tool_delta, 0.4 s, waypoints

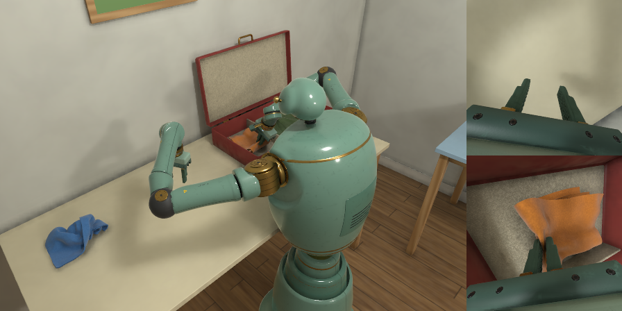R 93 957 1477, -25 92 30, -60 -40 69, 9. L -254 857 1083, -3 100 3, -94 -4 34, 50. Base. Camera 1037, -2 57 82, 100 4 0

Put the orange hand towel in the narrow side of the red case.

R500490503501500500497 L500500500 B500500500
